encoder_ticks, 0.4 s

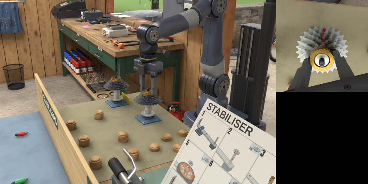R joints -7 14 86 0 80 166, 440 46 1010, 0 0 -100, -36 93 0, 44. Torso joints 403. Base. Camera 988 1044 1457, -42 -83 -37, -89 45 -1
1970,2202,3027,2047,2963,3936,44,403,0,0,2048

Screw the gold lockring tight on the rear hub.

1971,2200,3027,2047,2966,3935,59,403,0,0,2048
